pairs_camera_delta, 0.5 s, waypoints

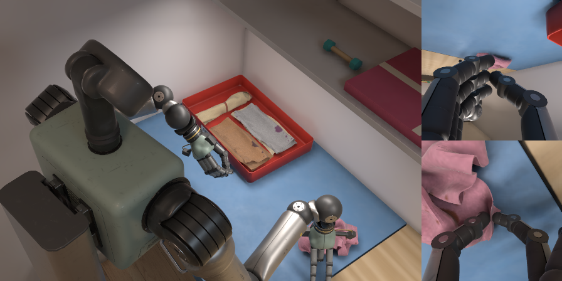R 330 349 1502, 3 69 72, -4 72 -69, 1, tips 0 -11 145, 23 94 136, 0 8 144, -23 95 135. L 47 96 1549, 64 72 25, 48 -63 61, 0, tips 0 6 145, 23 -6 146, 0 -9 147, -23 -5 146. Base. Camera 1349, 1 -69 -73

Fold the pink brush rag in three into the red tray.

R: position x=-2 y=-16 z=-15 rotation rx=+0.8 ry=-0.3 rz=-3.0 grip=-1 thumb thumb_x=+0 thumb_y=+2 thumb_z=+0 index index_x=+0 index_y=+0 index_z=+0 middle middle_x=+0 middle_y=-7 middle_z=-4 ring ring_x=+0 ring_y=+0 ring_z=+0 | L: position x=+0 y=+0 z=+0 rotation rx=+0.0 ry=+0.0 rz=+0.0 thumb thumb_x=+0 thumb_y=-3 thumb_z=-1 index index_x=+0 index_y=+0 index_z=+0 middle middle_x=+0 middle_y=+3 middle_z=-1 ring ring_x=+0 ring_y=-1 ring_z=+0 | base forward=+0 left=+0 turn_left=+0.1
